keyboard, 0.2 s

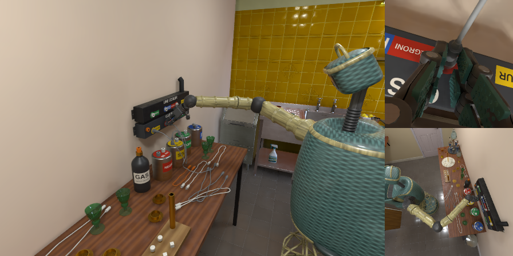R -159 478 1412, -64 71 30, -42 1 -91, 15. Base. Camera 804, 0 35 94, 100 -1 0

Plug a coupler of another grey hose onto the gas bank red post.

> x15
